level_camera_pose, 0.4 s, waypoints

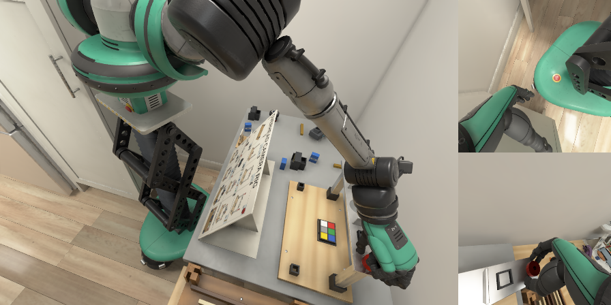R 315 465 142, 0 100 0, 51 0 -86, 35, tips 15 22 125, 24 72 125, 7 72 126, -10 40 66, -21 39 60. L -418 968 857, -46 76 -45, -65 -64 -41, 96, tips 15 12 123, 21 -106 124, 4 -106 125, -13 -107 122, -28 -104 102. Base. Camera 1484, 2 72 70, 100 -3 0
R579616286500600500551500414035t500500500i500500500m500500500r500500500l500500500 L396742464454576455435436459096t500500500i500500500m500500500r500500500l500500500 B500500500

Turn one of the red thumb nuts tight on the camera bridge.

R579617285501600500598499482035i500499500m500501500r500501500l500500499
